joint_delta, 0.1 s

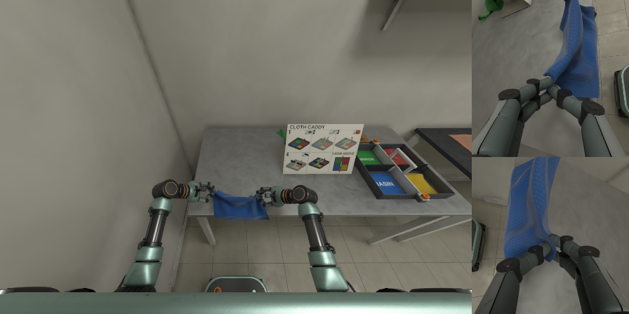R joints -2 3 97 41 -73 -13, 490 -114 894, 36 60 -72, 89 1 45, 0, tips 0 -7 146, 12 5 148, -12 3 148. L joints 0 3 100 40 -76 -7, 501 116 918, 36 -59 -72, -91 -5 -42, 0, tips 0 6 145, 12 -5 146, -12 -4 147. Torso joints 836. Base. Head 0 49. Camera 131 0 1595, 66 0 -75, 0 -100 0

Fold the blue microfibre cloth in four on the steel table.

R518497443515559446500t500524486i500480489m500481490 L521496429514571440500t500478488i500515492m500518491 B500500500
